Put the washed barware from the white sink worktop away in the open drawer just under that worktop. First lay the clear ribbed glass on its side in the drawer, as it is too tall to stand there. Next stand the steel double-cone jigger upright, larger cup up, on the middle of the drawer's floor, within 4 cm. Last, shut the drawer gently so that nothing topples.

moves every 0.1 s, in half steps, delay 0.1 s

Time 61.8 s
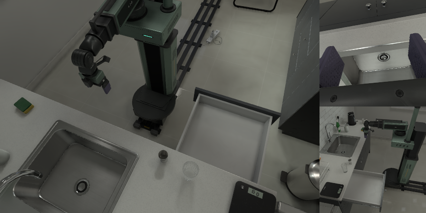C559 R414686389500600500591500458094e422637413

hold
R505500496498496499500
R512500491497488500500
R518500486494482501500
R523500483493478500500
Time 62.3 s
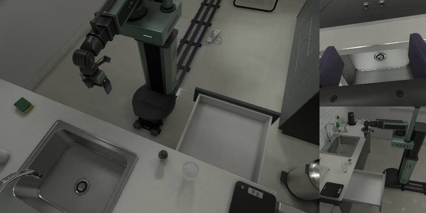C559 R415686388500600499593499464094e423637413

R529500479492472501500
R534500476490466503500
R538498474489464501500
R538498474489464501500
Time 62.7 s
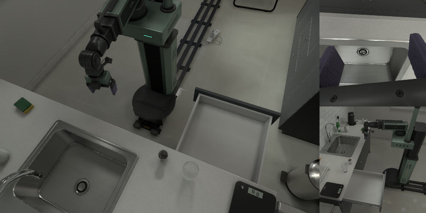C559 R422685383500600492599499486094e428637411

R538498474490466503500
R538498474489466504500
R536498472489464504500
R536496472489464504500
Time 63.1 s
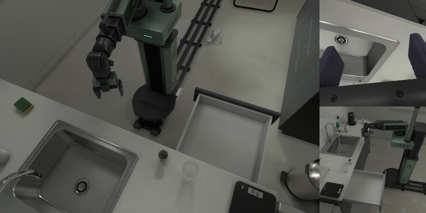C559 R430685377501599484599501513094e434637410

R538496474488466506500
R538496474488466506500
R538496474490464507500
R536496472490466507500
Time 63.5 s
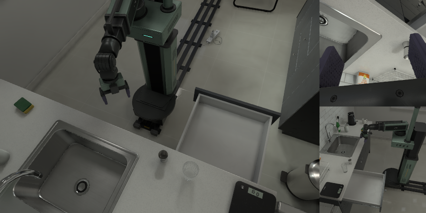C559 R439684371501597476592508539094e440637408

R536494472488466509500
R537494475488466509500
R538494474488466509500
R538494474489466511500
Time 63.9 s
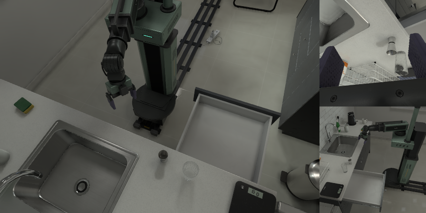C559 R447683365502595469578518560094e446637406

R538494474489466511500
R538492474489466511500
R536492472487468513500
R536494472487468513500
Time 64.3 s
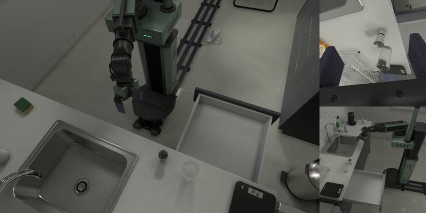C559 R455682359502592461557530576094e453637403

R537494475487468513500
R537492475489468514500
R537490475489468514500
R536490472488468516500
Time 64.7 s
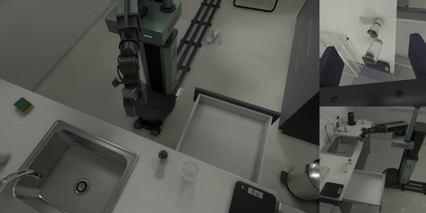C559 R463680353503589454533543584094e459637401

R536492472488470516500
R538492474489470517500
R537490475488470519500
R537490475488470519500
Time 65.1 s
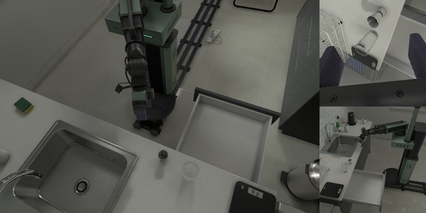C559 R472678347503585447507552585094e466637398

R535490474488470519500
R535490474488470519500
R535490474487472520500
R537488475487472520500
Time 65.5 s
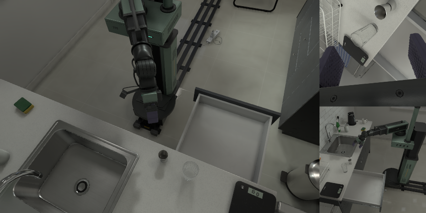C559 R479676342504580441479559578094e472637396

R537488475489472521500
R537488475489472521500
R535488474489472521500
R535490474489474521500
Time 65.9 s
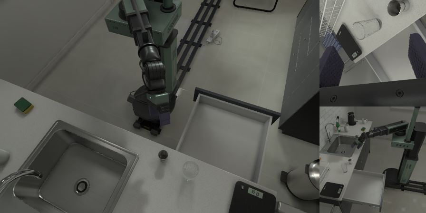C559 R488674336504575435454559566094e479637393

R534490476489474524500
R535488477489474524500
R535488477487474523500
R535486474487474523500
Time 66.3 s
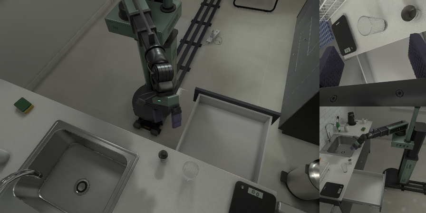C559 R495671331504571429431554549094e485637389

R534488476488476526500
R534488476488476526500
R535488477488476526500
R533488477488478526500
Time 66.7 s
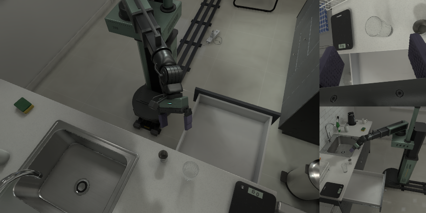C559 R503668325505565424414542530094e491637386

R533488477489478527500
R534486476488478529500
R533486477488478529500
R533486477489480527500
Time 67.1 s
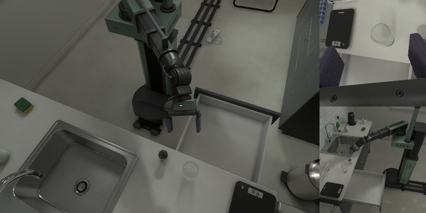C559 R510666320505559420404524512094e498637383

R530488480489482524500
R525490484491486521500
R518492486492488517500
R516492489495490514500
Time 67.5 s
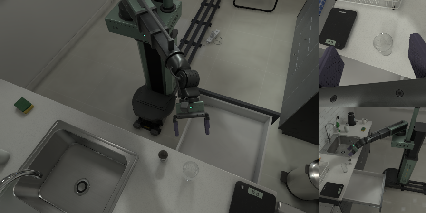C559 R516663316505555416400506498094e504637380

R510496493496494509500
R505498496
hold
R500500500500500500500
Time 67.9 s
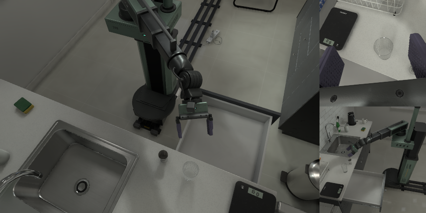C559 R518663314505553415400500494094e506637379

hold
R500502500
R500510500e499510502
R500520500e499520502
R500528500e499528502
R500536500e499534502
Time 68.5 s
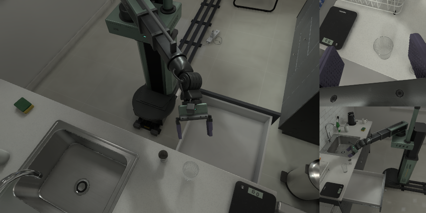C559 R518665314505553415400500494094e506639379

R500544500e498542499
R500552500e498544499
R500558500e498544496
R500554500e500544497
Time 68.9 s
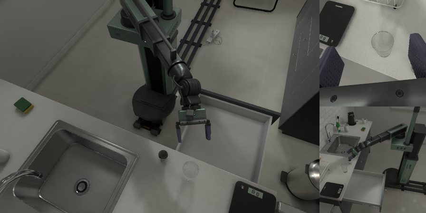C559 R518675314505554416400500494094e506648379

R500550500e500544500
R500550500e500544500
R500550500e500544500
R500550500e500544500
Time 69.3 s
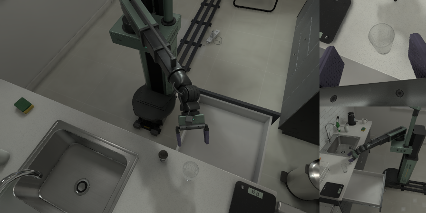C559 R518685314505554416400500494094e506658378

R500550500e500544500
R500550500e500544500
R500550500e500544500
R500550500e500544500
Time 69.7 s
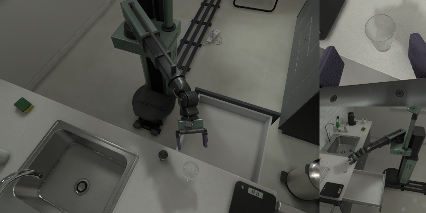C559 R518695314505554416400500494094e506668378

R500552500e498544499
R500552500e500544500
R500550500e500544500
R500552500e500544500
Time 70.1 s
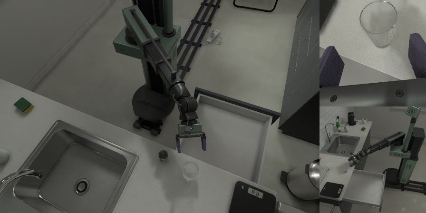C559 R518705314505555416400500494094e506678378

R500550500e500544500
R500548500e500544500
R500550500e500544500
R500550500e500544500
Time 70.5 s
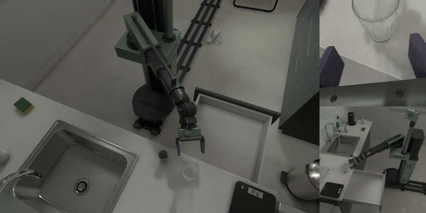C559 R518715314505554416400500494094e506688378

R500550500e500544500
R500548500e500544500
R500544500e499544502
R500536500e499540504
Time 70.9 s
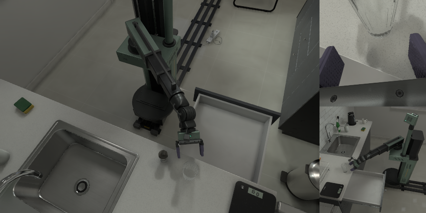C559 R518725314505554416400500494094e506698378

R502524501e500528503
R500512500e499514502
hold
hold
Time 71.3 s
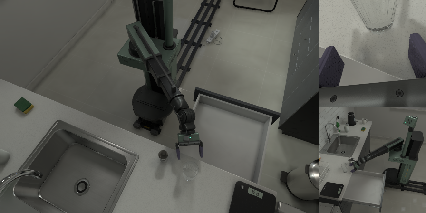C559 R518730314505553415400500494094e506704379

hold
hold
R497500488
R495500471
R492502454
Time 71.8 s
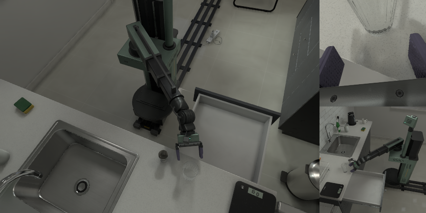C559 R518730312505553415400500494094e505704378

R491500446
R492500448
R496500456
R500500467
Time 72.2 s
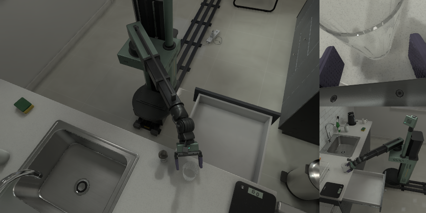C559 R516730301505553415400500494094e505704367

R501500476
hold
R500500497
R500500500500500500460
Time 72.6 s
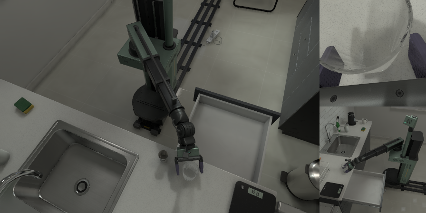C559 R516730297505553415400500494094e505704362

R500500500500500500460
R500500500500500500460
hold
R500500500500500500460
R500500500500500500460
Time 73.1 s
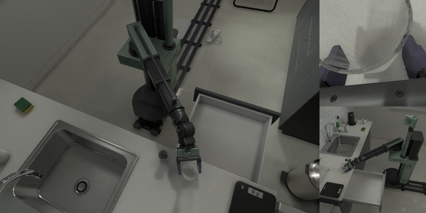C559 R516730297505553415400500494070e505704362

R500500500500500500460
R500500500500500500490
R500500500500500500490
R500500500500500500490
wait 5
R500496500
R500482500e499482502
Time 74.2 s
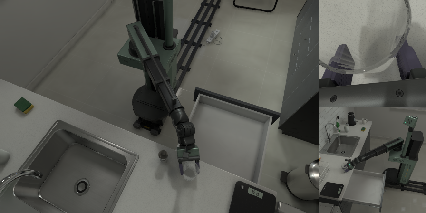C559 R516730297505553415400500494061e505704362

R500464500e499466502
R499452502e499458502
R499450502e498456503
R500458500e499460502
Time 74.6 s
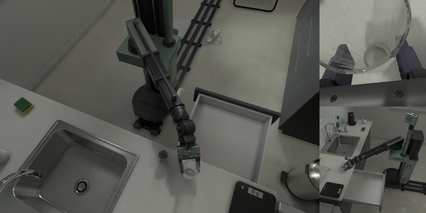C559 R516722297505553415400500494061e505697362

R500472500e500474500
hold
hold
hold
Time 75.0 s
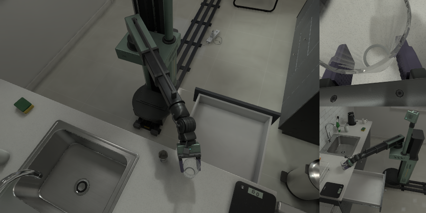C559 R516717297505553415400500494061e505691362

hold
R500500513501504496500
R499502527500508490500
R499502544502514484500
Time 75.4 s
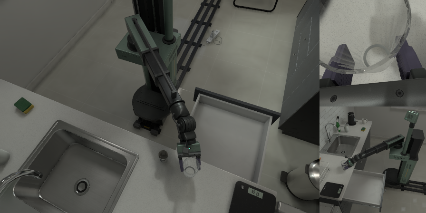C559 R516718299505553416400503496061e505691363

R499506557506518479500
R499506564507520475500
R500506563506524472500
R501508551508526470500
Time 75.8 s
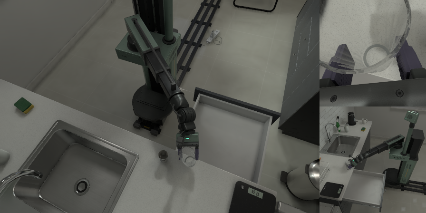C559 R516719311502555417403520511061e505692374

R502508540508524473500
R504508531508524473500
R505506526506526472500
R506508525505526474500
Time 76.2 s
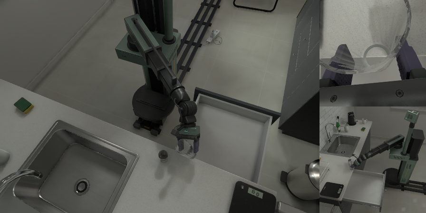C559 R516721320499560420413539530061e506691382

R506508522505526474500
R507508520505526474500
R507508518505526474500
R507506518502526474500
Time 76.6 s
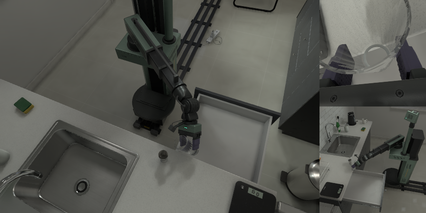C559 R518722325495563423431554548061e509691385

R506506515502526474500
R506506515504526475500
R506508515504528475500
R509506514502528474500
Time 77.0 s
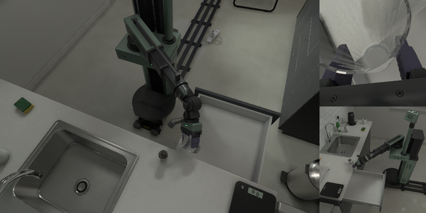C559 R519724328493566426454564562061e511691387

R507506513502528474500
R506508512504528475500
R507508513504528475500
R509506512501528476500
